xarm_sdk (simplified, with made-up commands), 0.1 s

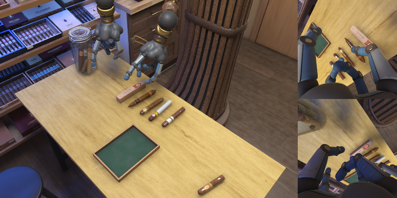R 570 -135 946, 0 0 -100, 0 100 0, 30, tips 0 -25 179, -26 0 113, 0 25 179, -109 0 179. L 542 64 900, 50 -4 -87, -6 -100 0, 40, tips 0 30 179, 110 0 179, 0 -30 179, 26 0 113. Camera 1186 754 1703, -49 -50 -71, -71 70 0
right.set_servo_cartesian([570.0, -134.6, 946.5, 179.9, -0.1, 180.0])
right.set_gripper_position(132)
right.move_thumb(0.0, -24.8, 179.1)
right.move_index(-25.8, 0.0, 113.5)
right.move_middle(0.0, 25.1, 178.9)
right.move_ring(-109.4, 0.0, 179.0)
left.set_servo_cartesian([541.6, 64.2, 900.0, 179.7, -29.8, -3.5])
left.set_gripper_position(174)
left.move_thumb(0.0, 29.8, 178.7)
left.move_index(109.8, 0.0, 178.8)
left.move_middle(0.0, -29.9, 179.0)
left.move_ring(25.9, 0.0, 113.5)

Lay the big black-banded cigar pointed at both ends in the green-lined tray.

right.set_servo_cartesian([570.3, -134.8, 927.6, 180.0, -0.1, 180.0])
right.set_gripper_position(129)
right.move_thumb(0.0, -24.6, 179.0)
right.move_index(-25.7, 0.0, 113.7)
right.move_middle(0.0, 24.7, 178.6)
left.set_servo_cartesian([541.8, 64.0, 880.4, 179.7, -29.8, -3.6])
left.set_gripper_position(176)
left.move_thumb(0.0, 30.2, 179.3)
left.move_middle(0.0, -29.6, 178.5)
left.move_ring(26.3, 0.0, 114.0)
